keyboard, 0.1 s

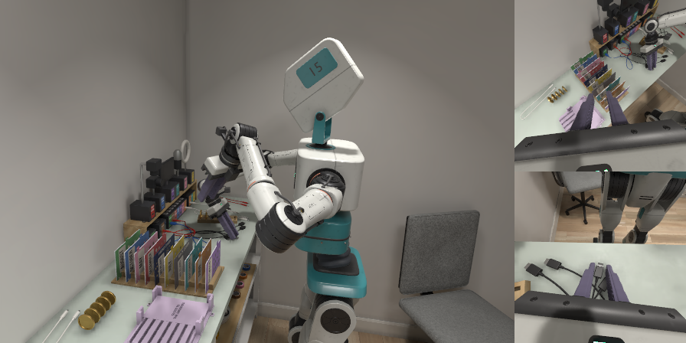R -66 750 1471, 54 82 -18, -31 -1 -95, 26. L -134 398 1035, -42 82 39, 68 0 73, 30. Base. Camera 767, 2 29 96, 100 -5 0

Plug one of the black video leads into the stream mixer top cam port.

-
